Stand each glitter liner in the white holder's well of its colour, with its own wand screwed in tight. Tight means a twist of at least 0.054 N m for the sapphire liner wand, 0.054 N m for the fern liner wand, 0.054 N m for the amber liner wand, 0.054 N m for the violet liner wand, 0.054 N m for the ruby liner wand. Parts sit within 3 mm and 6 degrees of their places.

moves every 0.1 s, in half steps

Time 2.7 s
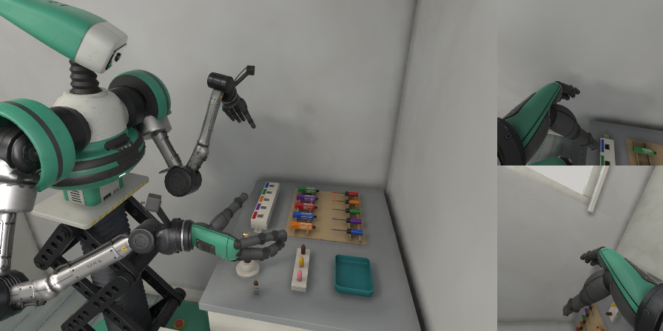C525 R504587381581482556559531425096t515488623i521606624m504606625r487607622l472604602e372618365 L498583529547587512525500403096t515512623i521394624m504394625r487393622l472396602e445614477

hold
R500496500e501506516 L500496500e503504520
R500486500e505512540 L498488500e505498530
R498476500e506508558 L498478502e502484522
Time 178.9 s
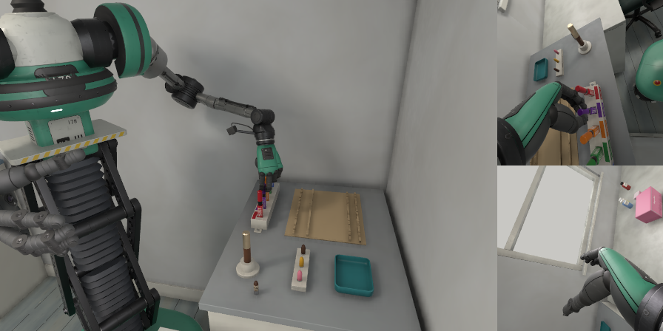C525 R445543334597482515519531407096t515488623i521606624m504606625r487607622l472604602e344583409 L509623481497596528486472595009t516465624i524441625m506439625r491460558l479460553e445557541

L500500502498430500500t500501500i500498500m500498500
L502498502498390498500t500501500i500497500m500497500e439542486
L502498502498374498500t500502500i500497500m500497500
L502498502500372498500t500503500i500497500m500497500
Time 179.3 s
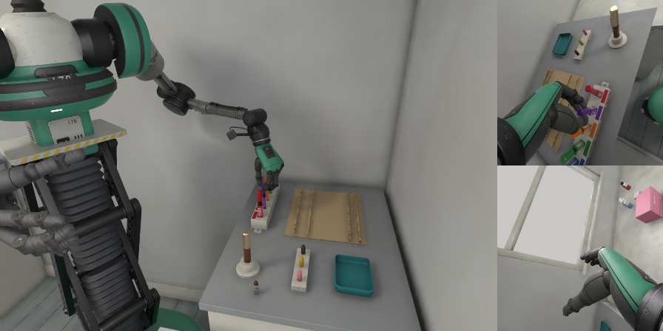C525 R445543334597482515520531407096t515488623i521606624m504606625r487607622l472604602e344583409 L508623481482596519432474569014t516467624i524438625m506436625r491460559l479461554e435564538

L502500502500372498500t500504500i500497500m500499500r500500502l500500502
L504500501502372498500l501501502
L503500504502372500500t499503500r499499504l500500502
L500498502502374502500t499496500i500505500m501504500r499500506l500500505
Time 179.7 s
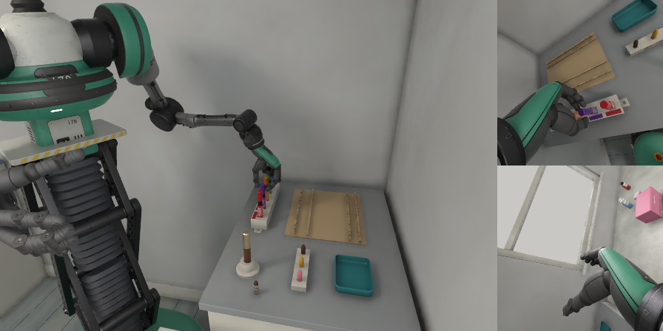C525 R445543334597482515519531407096t515488623i521606624m504606625r487607622l472604602e344583409 L509623481474597497404474491020t516470624i524435625m506435625r491460561l479462556e426575526

L500498502500376502500
L500500500500402502500i500505500m500504500r500500503
L500500498502448502500t500501500i500501500m500499500
L500500498502508502500t502490497i499506498m499504498r500499499l501499499
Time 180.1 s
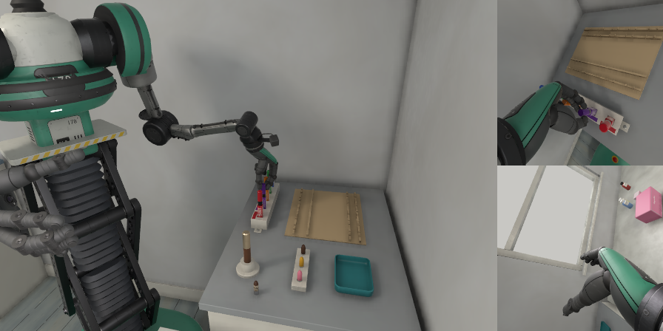C525 R445543334597482514519531407096t515488623i521606624m504606625r487607622l472604602e344583409 L509623481481596481430473434013t514467624i524440626m506439625r490460566l478461560e424581510

L502500498500564500500t503479492i498511496m499509496r500500497l501500497
L502500500500600500500
L500498498500614500500r500500497l501500497
L497498496500616500500t501481492i498510496m500510496r500500497l501500497
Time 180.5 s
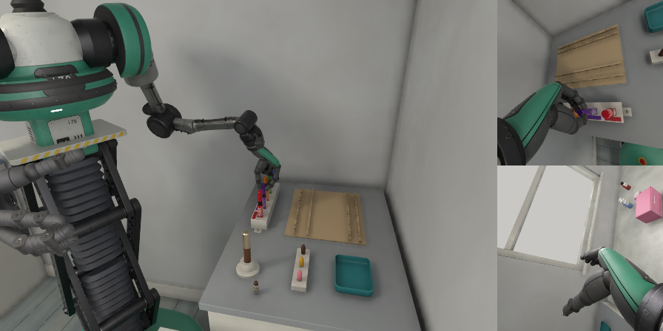C525 R445543334597482515520531407096t515488623i521606624m504606625r487607622l472604602e344583409 L509623481473596496405473483008t516464623i524442625m505440624r490460563l479461557e426576522

L497498496498616500500t502479491i498512495m500511495r500500497
L497500496498616500500r500500497l500500498
L497500496498616502500t501480492i498511496r500500497l500500498
L496498499498616502500t501481492i497510496m500510495l500500498
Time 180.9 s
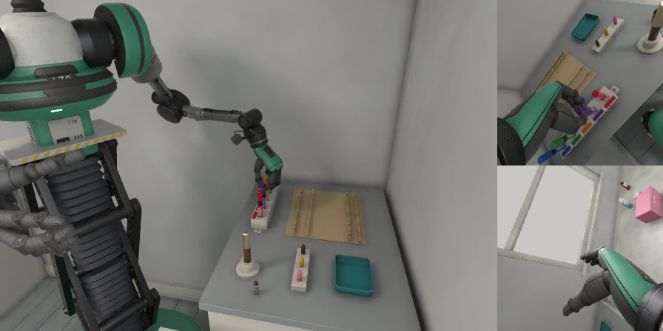C525 R445543334597482515520531407096t515488623i521606624m504606625r487607622l472604602e344583409 L509623481478596517422472556008t516464623i524442625m505440624r490460560l479461554e433567536

L496498499498616502500t500482493i497509497m500510496r500499497l500499498
L496498501498616500500t500483493m500509496
L496498501498616502500t498483493l500499499
L496498501498592502500t497484494m501507497r500499499l500499499
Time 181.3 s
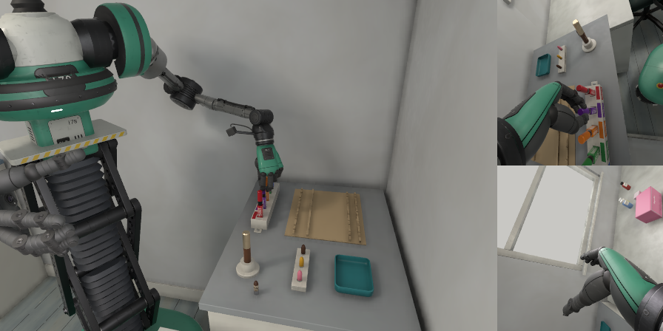C525 R445543334597482515519531407096t515488623i521606624m504606625r487607622l472604602e344583409 L509623481497596528486472595008t519464623i523440625m505442624r490459557l479460552e445557541

L498498500498548502500t495485494m501505497l500499499
Lt493486495r499498499l500499499
L498498502500502500500t491487495i499510496m501503498
L498498502500502500500t491488495i499511496l500499500
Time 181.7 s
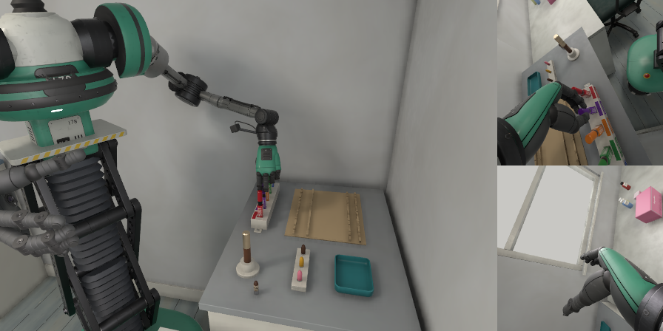C525 R445543334597482515520531407096t515488623i521606624m504606625r487607622l472604602e344583409 L509623481503596527506472596007t520463623i524440625m505442624r490458556l478459551e448556540

Lt490488495
hold
Lt494491496i498508497
L498498498t498497499i499503499m500501499
L496498499500496502500t501500500i500499500m500499500
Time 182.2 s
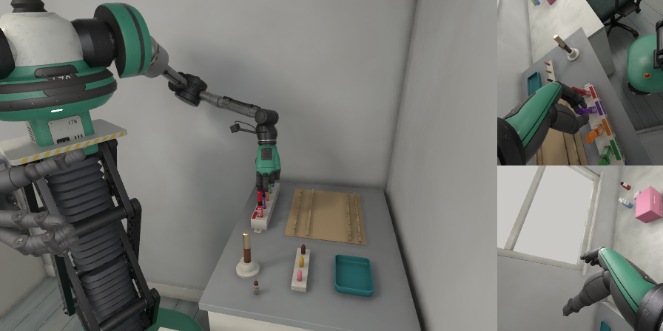C525 R445543334597482515520531407096t515488623i521606624m504606625r487607622l472604602e344583409 L509623481503596527507473596008t519464623i525439625m505442624r490457556l478458551e448556540

L498498498500468502500t501501500i500499500m500498500
L500500500500434500500t500502500i500498500m500497500
L502500500500414500500t500502500i500498500m500497500
L504498499500410500500t500503500i500497500m500497500e454532492
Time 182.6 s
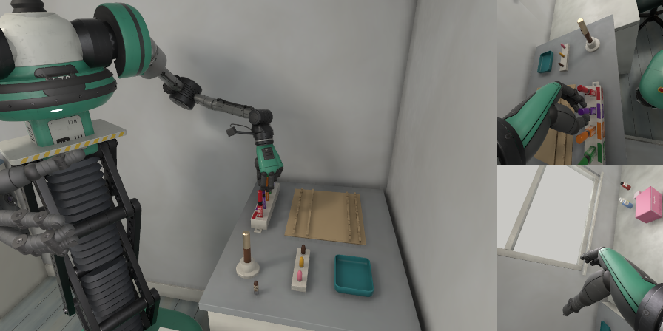C525 R445543334597482515520531407096t515488623i521606624m504606625r487607622l472604602e344583409 L508623481490596525464473589014t520466623i525437625m505439624r490457556l478458551e443558541

L504498501502410500500
L502500502502416500500t498503500i499498500m500498501r500502504l501502503
L502500500500444498500t496503501m501498501r500501504l501503504
Lt496503501m501498501r500502507l500501504
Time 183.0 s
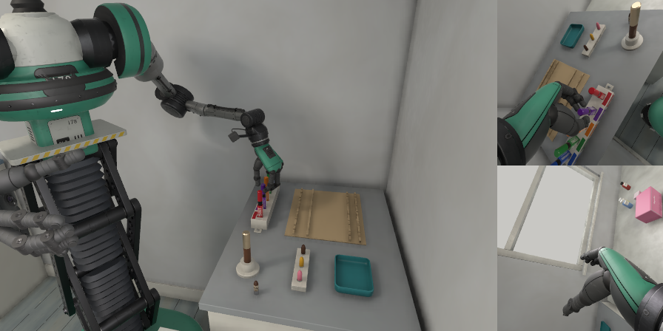C525 R445543334597482515520531407096t515488623i521606624m504606625r487607622l472604602e344583409 L509623480480596517427473562020t517470624i524435625m506436624r490459560l478460554e435565538

Lm501498501l500501502
Lr500501505l500500502
Lr500500502
Lt499495500i500505500m500505500r500500502l501500504
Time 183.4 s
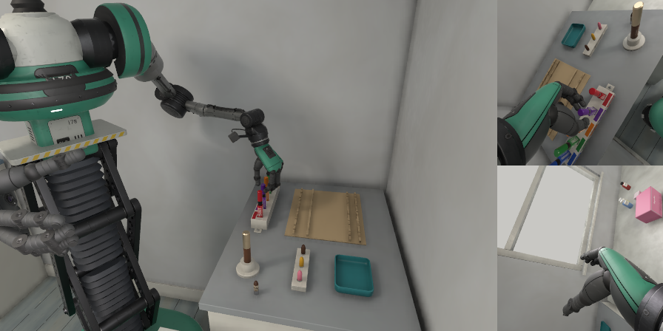C525 R445543334597482515520531407096t515488623i521606624m504606625r487607622l472604602e344583409 L509623480480596517427473562022t516471624i524434625m506435625r490460565l478460557e435565538

L500498500502502502500
L500498500502504502500i500505500m500505500
L500500500500504500500t500497499m500502499
L498500500498518500500t501487496i499507498m500506497r500500498l500500498
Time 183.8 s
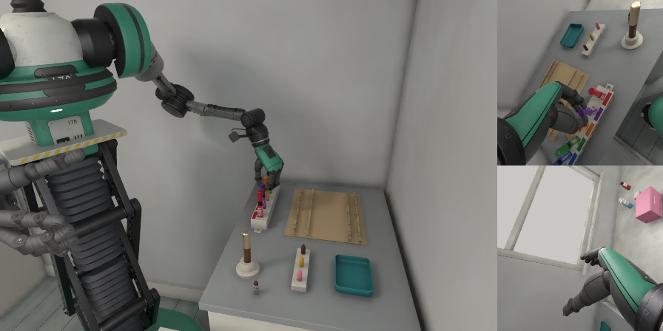C525 R445543334597482515520531407096t515488623i521606624m504606625r487607622l472604602e344583409 L509623480480596519428473564012t515467624i524440625m506440625r490460566l479461560e435564538

L498500500500542500500t502477491i498511496m499510495r500500497
L498500500500572500500t502476490i498511495m499511495l501500497
L496500501500594500500t502478491i498511496m499512495r500500497l501499497
L496500501500600500500t501480492m500511495r500500497
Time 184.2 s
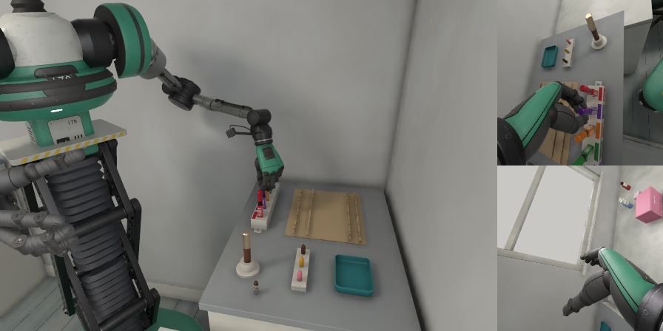C525 R445543334597482515519531407096t515488623i521606624m504606625r487607622l472604602e344583409 L509623481492596527470472591008t519463623i524440625m505441625r490460562l479460556e442559541

L496500501500592502500t498481492l500500498
L496498501500566502500t496482493m500508496r500499497l500500498
L496498501500534502500t493484494m500506497l500500498
Lt492486495i498511496m500505498r500499497l500499498
